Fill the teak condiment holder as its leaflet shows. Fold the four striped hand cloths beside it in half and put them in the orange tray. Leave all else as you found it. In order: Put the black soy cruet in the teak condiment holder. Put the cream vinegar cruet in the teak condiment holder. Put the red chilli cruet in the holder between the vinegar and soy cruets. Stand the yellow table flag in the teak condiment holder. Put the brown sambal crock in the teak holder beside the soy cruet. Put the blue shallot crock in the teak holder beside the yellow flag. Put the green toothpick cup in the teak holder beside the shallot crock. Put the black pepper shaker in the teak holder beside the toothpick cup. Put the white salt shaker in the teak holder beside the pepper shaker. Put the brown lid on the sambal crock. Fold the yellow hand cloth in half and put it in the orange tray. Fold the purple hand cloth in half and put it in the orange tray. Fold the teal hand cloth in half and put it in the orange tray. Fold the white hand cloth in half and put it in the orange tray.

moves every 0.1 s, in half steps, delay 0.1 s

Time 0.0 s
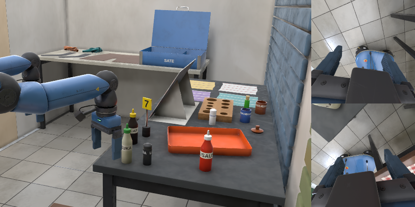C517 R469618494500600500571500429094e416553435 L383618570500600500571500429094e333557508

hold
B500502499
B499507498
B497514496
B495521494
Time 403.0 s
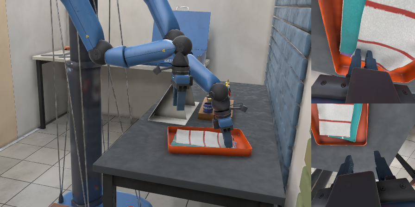C517 R529595552500600500519500402050e453548572 L584637563526596500501500600014e526538615

L500502506
L500502508
L501502510
L501502510
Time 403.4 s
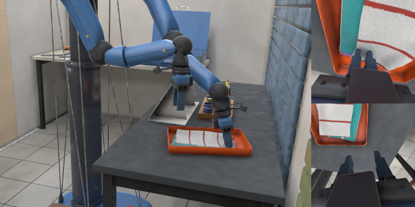C517 R529595552500600500519500402050e453548572 L584637564526596499501500600014e525539616

L501502510
L501502510
L501502510
L501502510
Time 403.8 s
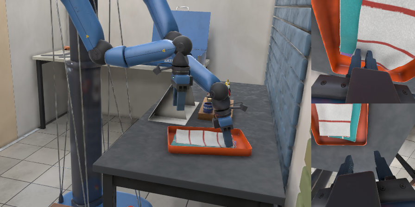C517 R529595552500600500519500402050e453548572 L585637565526596499501500600014e525540618

L501502510
L501502510
L501502510
L501502510
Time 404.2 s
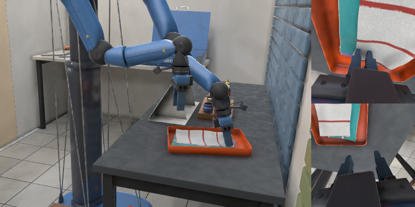C517 R529595552500600500519500402050e453548572 L585637567526596499501500600014e524541619

L501502510
L501502510
L501502510
L501502510
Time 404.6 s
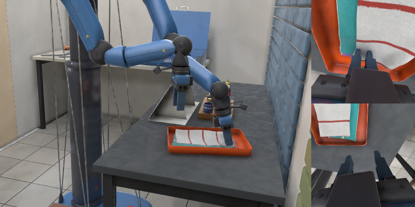C517 R529595552500600500519500402050e453548572 L586637568526596499501500600014e524542621

L500504508
L500502508
L501502510
hold
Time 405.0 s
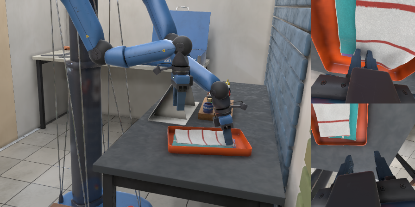C517 R529595552500600500519500402050e453548572 L586637570526596499501500600014e523543622

hold
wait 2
R494490492499500499503 L500498503501502501500
R490480482496500496508 L500494503
R484472473496500493500 L500488503
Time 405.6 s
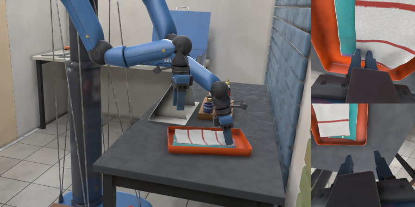C517 R529594551501600499519499402050e452548572 L586637570526597500502500600014e523543623

R479466465494500492514 L499480501500500500506
R476462462493500490500 L496470501
R477460463493500490507 L494456503500500500516
R479462465494500492500 L493436507
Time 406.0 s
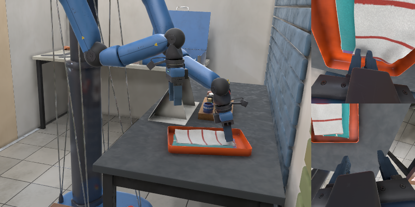C517 R525587544507600495519493402064e448550571 L586633570526597500502500600019e521545625

R480462463493500493506 L489422511499498501510
R479462465493500493500 L489418514496496501500
R477462463493500490505 L490418516492492500510
R478462462493500490500 L489418517492490500500
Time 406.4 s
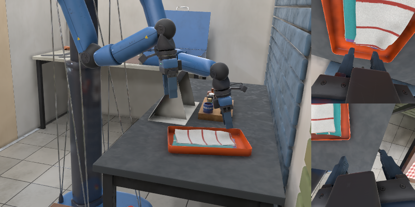C517 R520578536514599490518488402076e444551570 L584617573525597498501502600040e515550632

R478460462494500492506 L489416517490490501510
R477462463494500492500 L490416516489492500500
R479462465491500492506 L490418518489492500510
R479462465491500492500 L490418518490490501500
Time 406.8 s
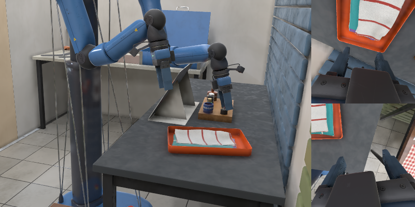C517 R515570527521597485517482403087e441552568 L581598576526596492494510599060e511553638

R480462466494500492500 L492418517490490501510
R486472475496500493500 L492416517492490500500
R491482483 L490418518492490500510
R496492490499500499500 L490418516489490500500
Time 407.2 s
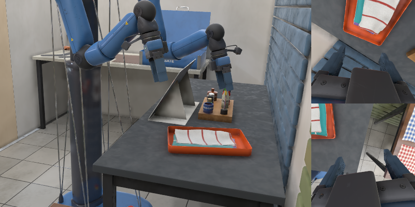C517 R511562520527594481516476404093e440552567 L579580580526595486486518597081e510553640

L490422516489492500503
L493440513493494501500
L497464509496496501500
L499484504
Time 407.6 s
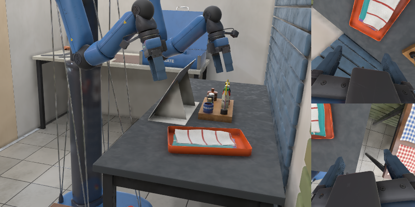C517 R511561519528594480516475404093e440552566 L577563584527594481480525595094e512553639

hold
L500500500
hold
hold
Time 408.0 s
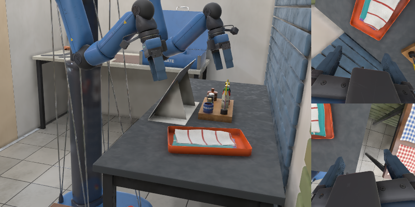C517 R511561519528594480516475404093e440552566 L577561584527594480480526594094e512553639

hold
hold
hold
hold
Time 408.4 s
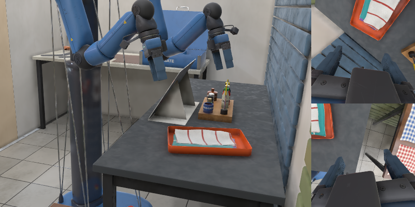C517 R511561519528594480516475404093e440552566 L577561584527594480480526594094e512553639

hold
hold
hold
hold
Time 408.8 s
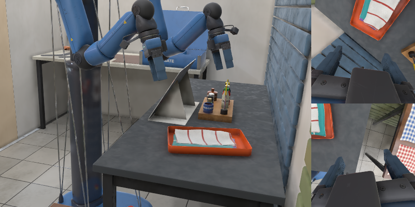C517 R511561519528594480516475404093e440552566 L577561584527594480480526594094e512553639

done
